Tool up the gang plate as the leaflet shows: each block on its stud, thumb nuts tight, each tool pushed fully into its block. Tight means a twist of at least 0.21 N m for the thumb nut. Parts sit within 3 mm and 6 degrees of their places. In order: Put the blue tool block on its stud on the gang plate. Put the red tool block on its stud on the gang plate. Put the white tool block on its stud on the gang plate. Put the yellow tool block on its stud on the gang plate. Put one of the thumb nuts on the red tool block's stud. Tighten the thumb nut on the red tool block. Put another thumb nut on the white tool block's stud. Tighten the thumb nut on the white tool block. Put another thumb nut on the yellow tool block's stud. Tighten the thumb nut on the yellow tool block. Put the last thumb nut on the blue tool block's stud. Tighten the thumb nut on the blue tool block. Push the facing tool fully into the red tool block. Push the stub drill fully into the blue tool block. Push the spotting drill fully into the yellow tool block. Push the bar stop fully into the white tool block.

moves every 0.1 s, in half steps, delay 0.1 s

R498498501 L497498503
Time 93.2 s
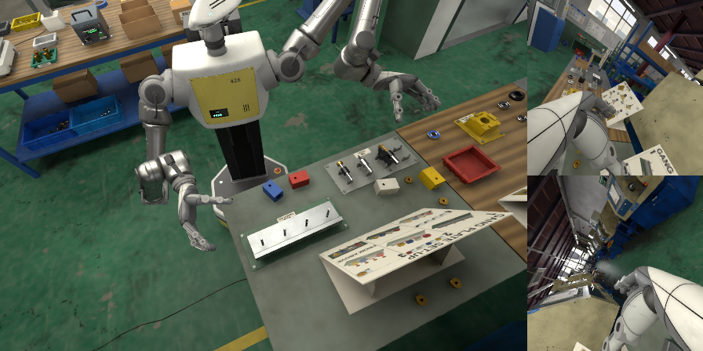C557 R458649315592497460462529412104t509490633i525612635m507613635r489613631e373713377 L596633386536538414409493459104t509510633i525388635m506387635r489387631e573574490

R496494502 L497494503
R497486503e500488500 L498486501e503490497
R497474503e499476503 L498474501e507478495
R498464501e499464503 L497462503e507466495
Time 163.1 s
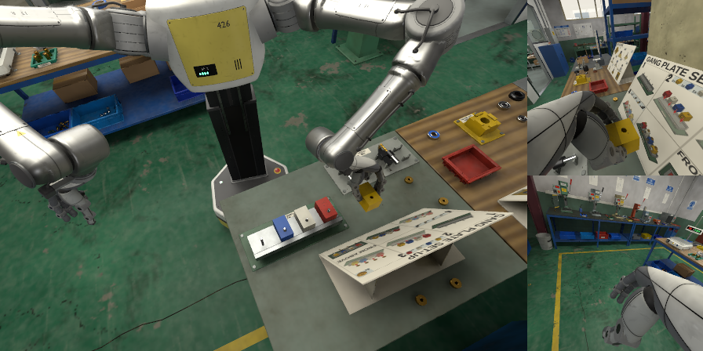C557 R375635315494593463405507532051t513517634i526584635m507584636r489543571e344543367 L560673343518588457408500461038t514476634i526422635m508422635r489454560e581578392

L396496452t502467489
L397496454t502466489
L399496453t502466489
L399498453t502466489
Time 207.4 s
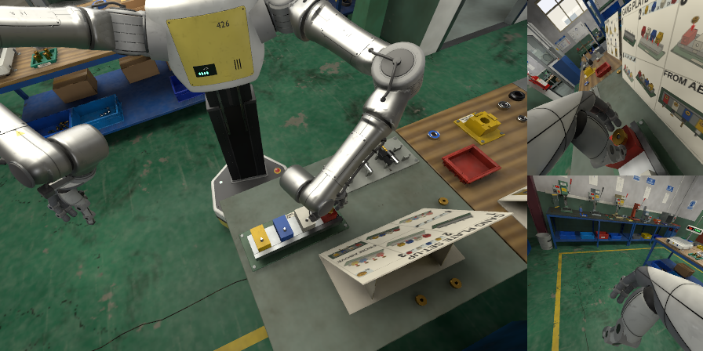C557 R375635315494593463405507532051t513517634i526584635m507584636r489543571e344543367 L537692343501600500417500445033t515474634i526425635m507425635r489456571e566598378

L501500502500390500500
L501500502498390501500
L501500502498390501500
L503500503498388501500
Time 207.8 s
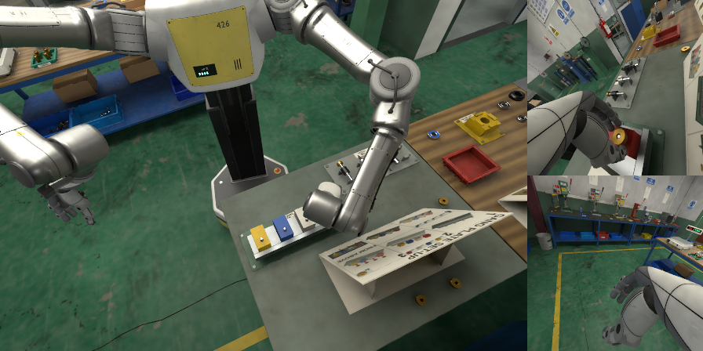C557 R375635315494593463405507532051t513517634i526584635m507584636r489543571e344543367 L537692343501600500473501404033t515474634i526425635m507425635r489457571e568605380

L503500503498388501500
L503500503498390501500
L501498502497390503500e555514562
L501498502496388502500
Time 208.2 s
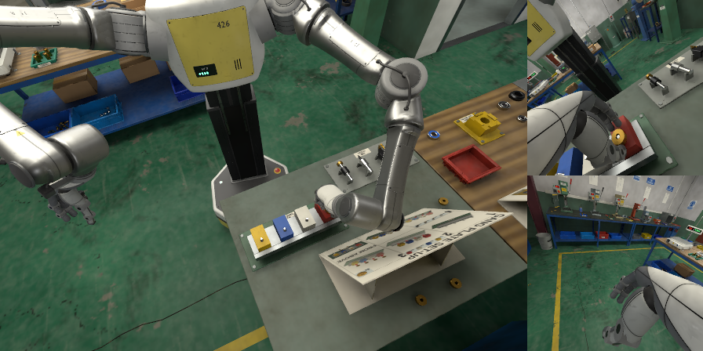C557 R375635315494593463405507532051t513517634i526584635m507584636r489543571e344543367 L537692343502600501559500420033t515474634i526425635m507425635r489457571e580611393

L502498504496388502500
L502498504497398503500
L501498502497416503500
L500500500498444501500t500497500i500503500m500503500
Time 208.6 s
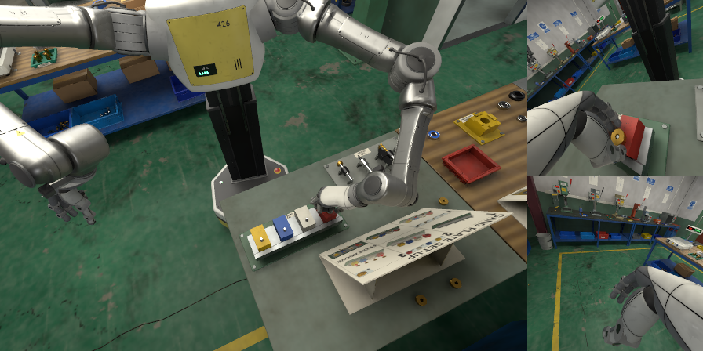C557 R375635316494593463405507532051t513517634i526584635m507584636r489543571e344543367 L537692343501600501597499476033t515474634i526425635m507425635r489457571e590611406

L498504501498472501500t501496500i500505500m500505500
L498506501
Lt501497500i500505500m500505500
Lt500502500i500505500m500502500
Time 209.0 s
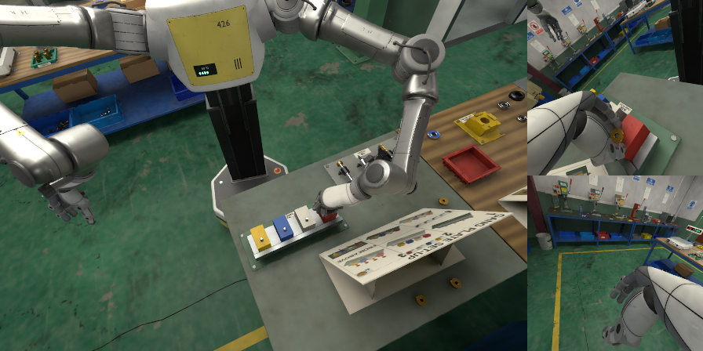C557 R375635315494593463405507532051t513517634i526584635m507584636r489543571e344543366 L537693342501600501600499502025t515471634i526430635m507429635r489457571e593611411

Lt500499500i499501500m500501500
Lt501492498i499503498m499503498r500500498
Lt501485496i499506497m499506497r500500497
Lt501484496i499508498m499508497r500500497
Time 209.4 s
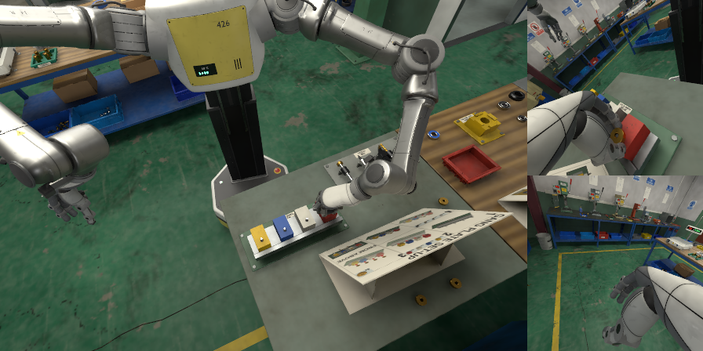C557 R375635315494593463405507532051t513517634i526584635m507584636r489543571e344543366 L537693343501600501600499502023t515469634i526431635m506430635r489457570e593611412

Lt501485496i499508498r500500497
L499496503500506500500t501486496r500500497
L499498503500528500500t500486496i498509497m500508497r500500497
L498498501500554500500t500486496r500500497
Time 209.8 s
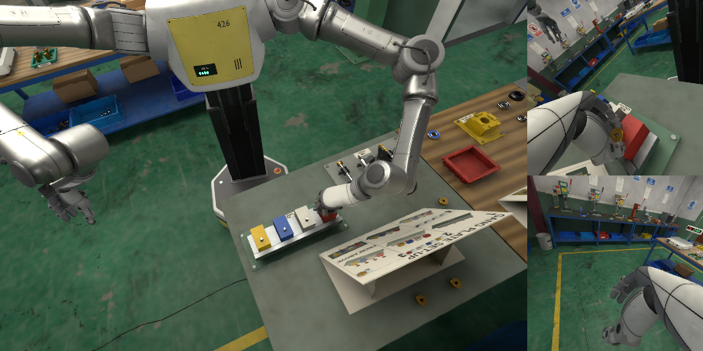C557 R375635316494593463405507532051t513517634i526584635m507584636r489543571e344543366 L537693343501600501600499498021t515469633i526432635m506430635r489457566e593611411

L498498501500580500500t500488497i499507498m500507498r500499497
L498498501500600500500t500486496m500507497r500499497
L498498501502610499500t500485496i499508498m500508497
L498498501501612497500t500485496r500499498
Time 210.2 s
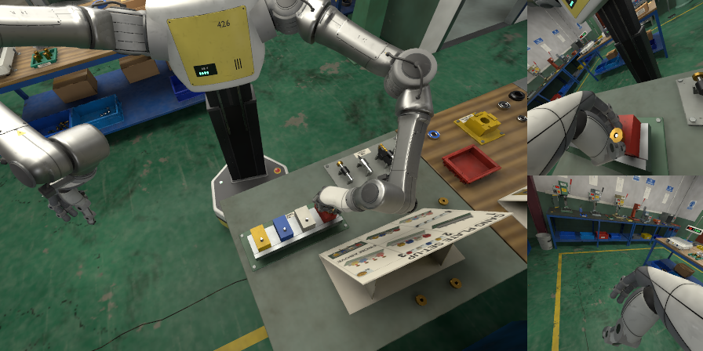C557 R375635315494593463405507532051t513517634i526584635m507584636r489543571e344543366 L537693343500600500580500440021t515469634i526432635m506431635r489456562e585613400

L499498503501612497500t500485496
L499498503501612497500t500485496r500499499
L499498503501612497500t500485496r500498499
L499498503501612497500t500485496
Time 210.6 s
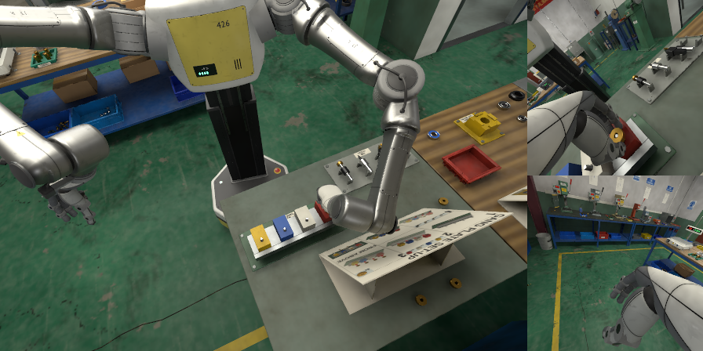C557 R375635315494593463405507532051t513517634i526584635m507584636r489543571e344543366 L537693342500600500511500401021t515469634i526432635m506431635r489454561e573610386

L499498503501612497500t499485496
L499498503501612497500t499485496i499507498e471458471
L500498504501612497500t499485496
L500498504502610499500t499485496
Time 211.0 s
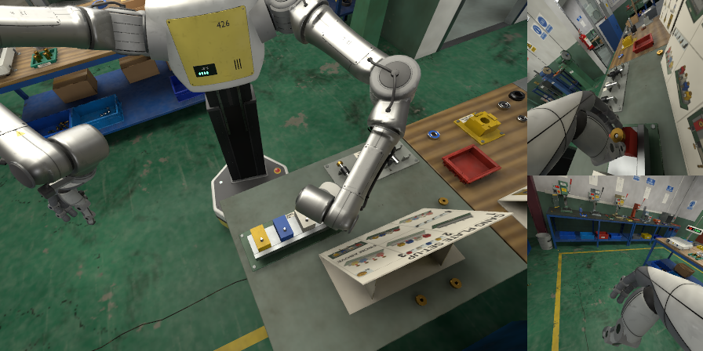C557 R375635315494593463405507532051t513517634i526584635m507584636r489543571e344543366 L537693342500600500435500424021t515469634i526433635m506431635r489453560e567602379

L500498504502610499500t499484496m500507498
L500498504500612500500t499485496
L502498504500612500500t499485496m500507497
L502498504500612500500t499485496
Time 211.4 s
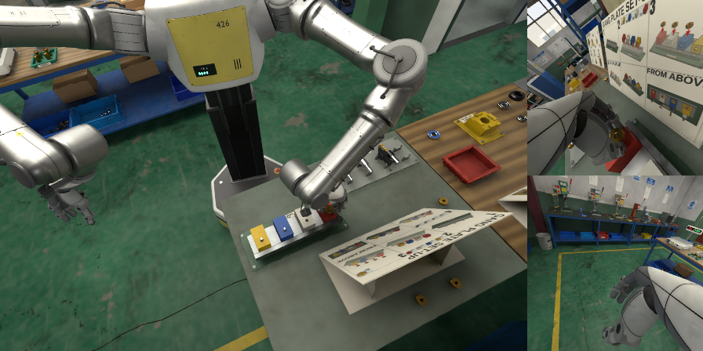C557 R375635315494593463405507532051t513517634i526584635m507584636r489543571e344543366 L537693342500600500400500495021t515469634i526432635m507431635r489453560e567593378

L502498504499612498500t499485496
L502498504500610500500t499484495e535452533
L502498504500610500500t499484495
L502498504500608500500t499484495
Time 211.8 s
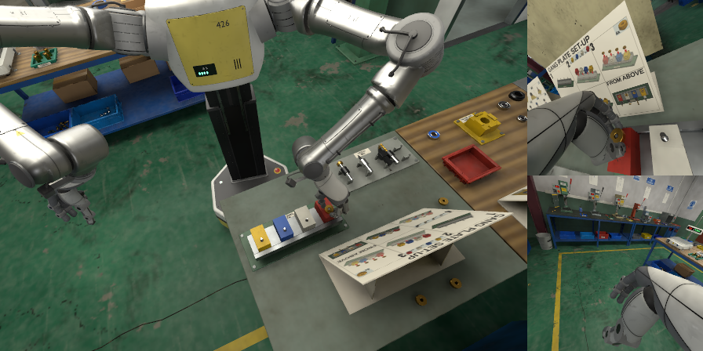C557 R375635316494593463405507532051t513517634i526584635m507584636r489543571e344543366 L537693342501600501428500569021t515470634i526433635m507431635r489453560e573583383

L502498506500594500500t499484495e534460540
L502498506499574503500t499488497i499505499m500505498
L502498504499542503500t500496499i500502499m500502499
Lt500501500i500500499m500499500
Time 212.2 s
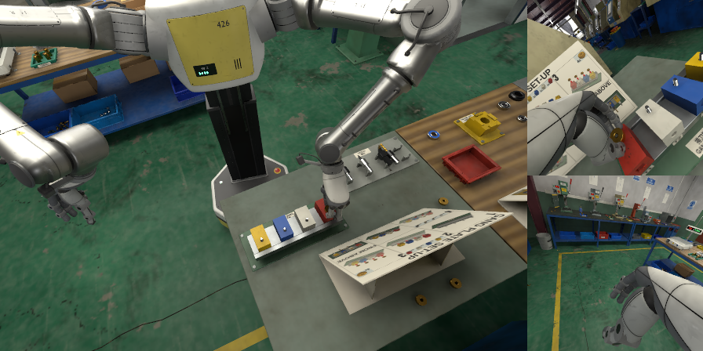C557 R375635315494593463405507532051t513517634i526584635m507584636r489543571e344543366 L537693342501600500483500598022t515470634i526432635m507431635r489453560e581575392

Li500499500
L502498504500500500500m500499500
L502494504t500501500i500499500m500499500
L502492504500496500500t500503500i500497500m500497500
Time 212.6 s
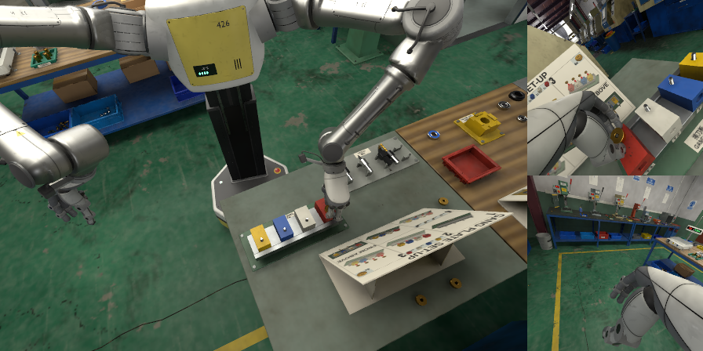C557 R375635315494593463405507532051t513517634i526584635m507584636r489543571e344543366 L537693343501600500484500599026t515472634i526430635m507429635r489453560e581574393

L501494502500474500500t499504500i499497500
L499496503500446500500t500502500
L498498501500418500500i500497500m500498500r500502503e468532459
L498500501500398500500t500499500r500503506
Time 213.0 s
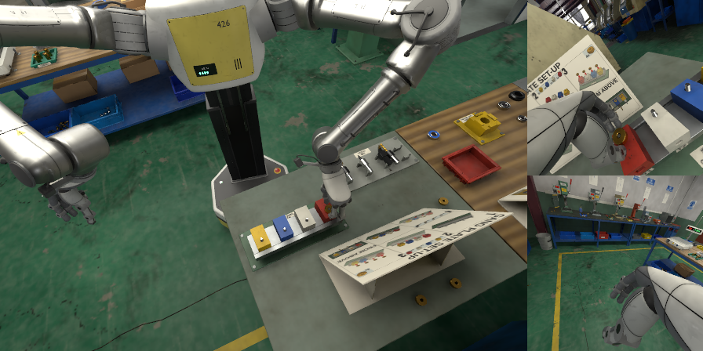C557 R375635316494593463405507532051t513517634i526584635m507584636r489543571e344543366 L537692343500600500450500586032t514474634i526427635m507426635r489453561e578578389

L496500502499390498500i500498500r500503507
L497500503499390498500r500501506
L499500503501390497500r500500505e456548460
L499500503502388499500r500500503
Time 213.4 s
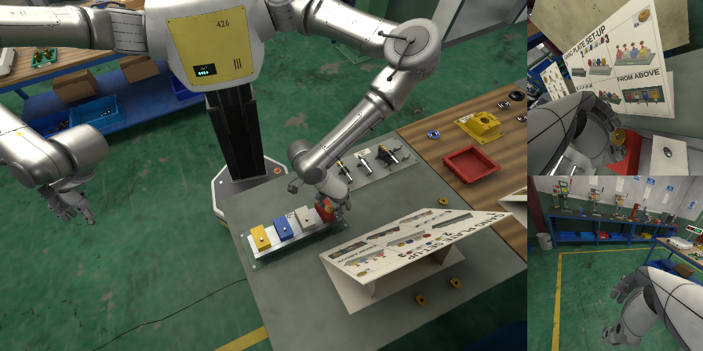C557 R375635315494593463405507532051t513517634i526584635m507584636r489543571e344543366 L537692343500600500406500533032t515474634i526425635m507425635r489456568e572585382

L498498501500388500500r500500502
L499500503500388500500
L499500503500390500500
L499500503500390500500
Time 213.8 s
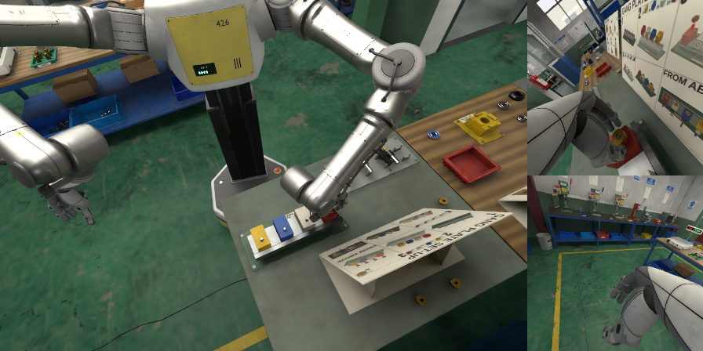C557 R375635315494593463405507532051t513517634i526584635m507584636r489543571e344542366 L537692343500600500411500454032t515474634i526425635m507425635r489456571e567595378

L501500502500390500500
L501500502500390500500
L502500504500390500500
L503500503498390501500
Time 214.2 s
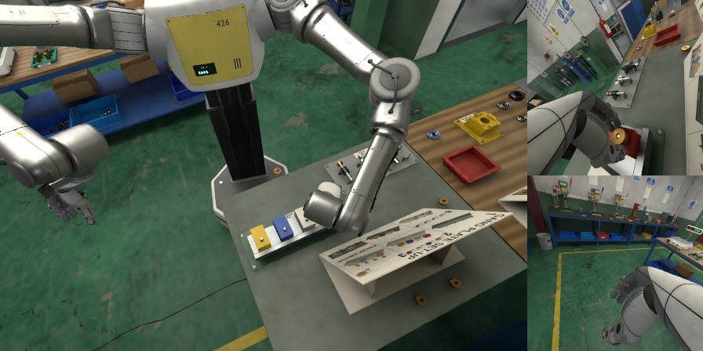C557 R375635315494593463405507532051t513517634i526584635m507584636r489543571e344542366 L537692343501600501473501404032t515474634i526425635m507425635r489456571e567604380

L503500503498388501500
L502500504498388501500e547520546
L501500502498390501500
L501498502498390501500
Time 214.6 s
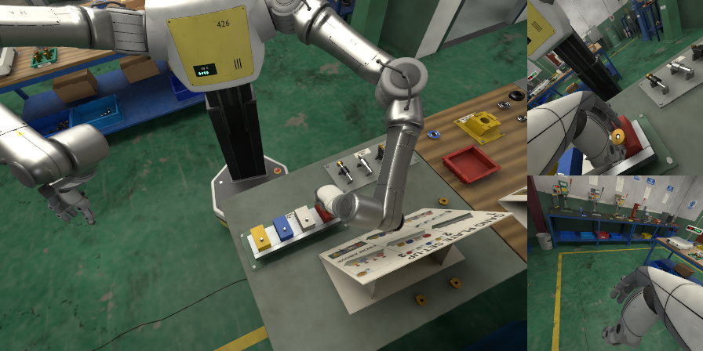C557 R375635316494593463405507532051t513517634i526584635m507584636r489543571e344543367 L537692343502600501560500420032t515474634i526425635m507425635r489456571e578611391

L501496502496388502500
L502498504496392502500
L502498504497406503500
L501498502497428503500t500499500i500501500m500501500
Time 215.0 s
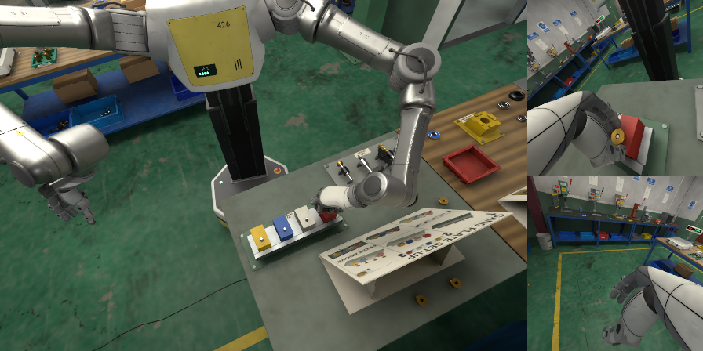C557 R375635316494593463405507532051t513517634i526584635m507584636r489543571e344543367 L537692343502600501597499476032t515474634i526425635m507425635r489456571e588611403

L501502502496458502500t501496500i500505500m500505500
L498506501
Li500505500m500505500
Lt500500501i500505500m500499500
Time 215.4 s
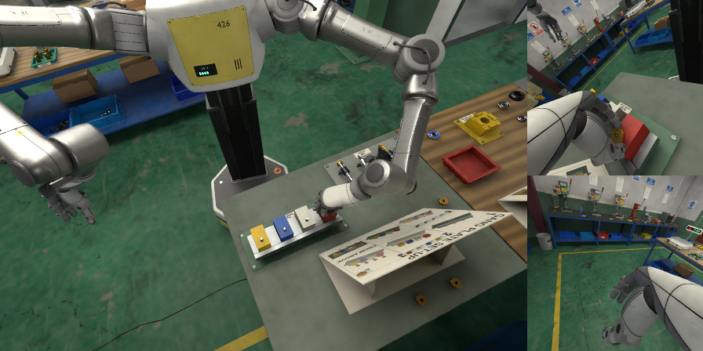C557 R375635316494593463405507532051t513517634i526584635m507584636r489543571e344543367 L537693343501600500600499502025t515471634i526429635m507429635r489456571e593611412

Lt500501500i500501500m500501500
Lt500494499i499502499m500503499
Lt501488497i499504498m500506498r500500497
Lt501490497
Lt500490497i499506498r500500497
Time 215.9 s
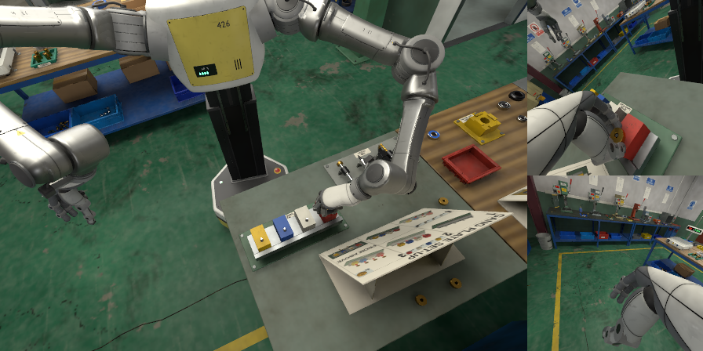C557 R375635315494593463405507532051t513517634i526584635m507584636r489543571e344543367 L537693343501600500600499502023t515470634i525431635m507431635r489456569e593611412

Lt500490497m500505498r500500497
L499498503500514500500t500489498i499507499m500506498r500500497
L499498503500540500500t500489497r500500497
L499498503502568499500t500488497r500499497
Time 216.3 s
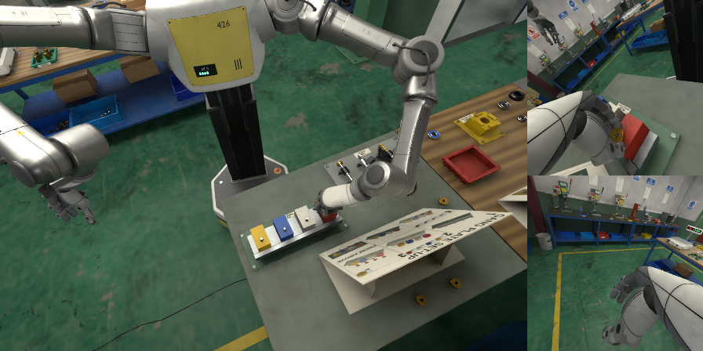C557 R375635316494593463405507532051t513517634i526584635m507584636r489543571e344543367 L537693343500600500599500488022t515469634i525431635m507431635r489456565e592612409

L499498503502592499500t500488497m499506498r500499497
L499498503502606499500t501486496i499507497m499507497r500499497
L499498503501610497500t501484496i499508497
L499498503501612497500t501484496r500499498
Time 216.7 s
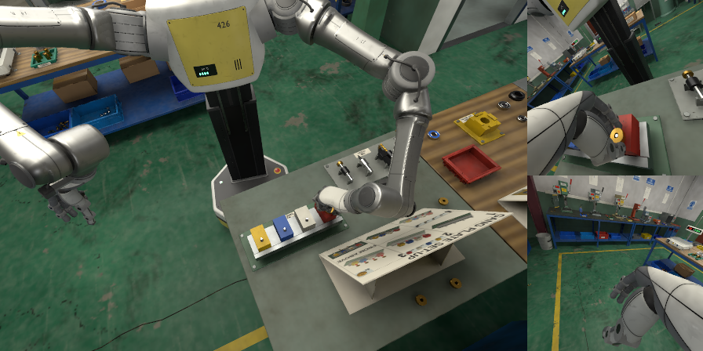C557 R375635315494593463405507532051t513517634i526584635m507584636r489543571e344543367 L537693342500600500573500432022t515469634i525431635m506432635r489455562e584613398

L499498503501612497500t500484496
L499498503501610497500t500484496r500499499
L499498503501610497500t500484496
L499498503501612497500t500484496m500506498
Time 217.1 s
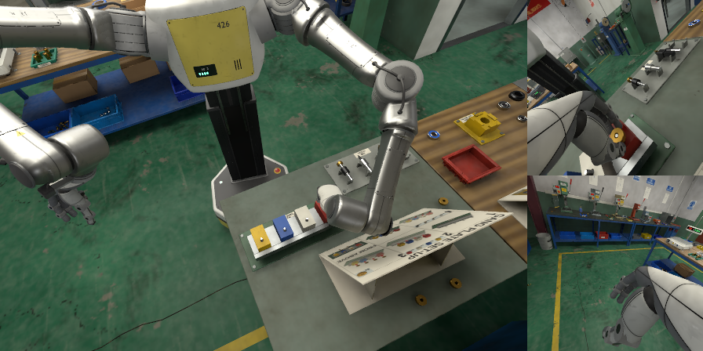C557 R375635315494593463405507532051t513517634i526584635m507584636r489543571e344543367 L537693342500600500501500400021t515469634i525432635m506432634r489454560e572609384

L500498504501612497500t500484496
L502498504501610497500t500485496
L502498504502610499500t500484495e484456483
L502498504500612500500t500484495
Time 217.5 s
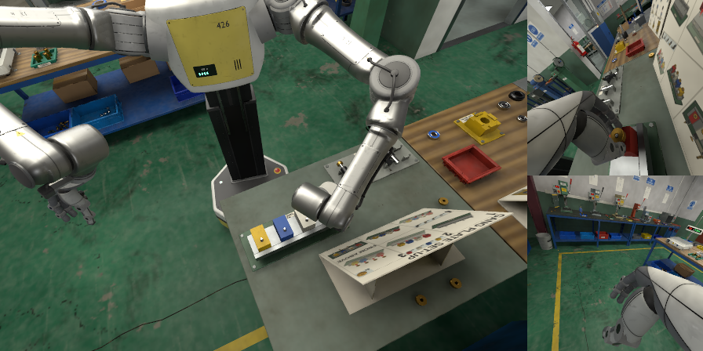C557 R375635315494593463405507532051t513517634i526584635m507584636r489543571e344543367 L537693342500600500428500431021t515469634i525432635m506432635r489454560e567602379

L502498504500612500500t500484495
L502498504500610500500t499485496
L501498502500610500500t499484496
L502498504500610500500t499485496
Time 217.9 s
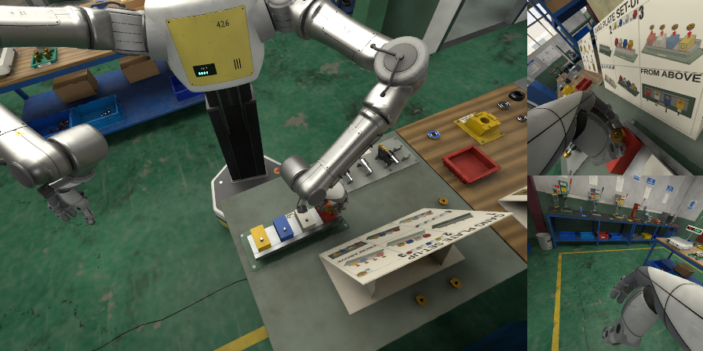C557 R375635315494593463405507532051t513517634i526584635m507584636r489543571e344543366 L537693342500600501401500516021t515469634i525432635m506432635r489454560e569589380

L502498504500610500500t499484496
L502498504498610501500t499484495e539452538
L502498504499612503500t499484495
L502498504501600502500t499484495
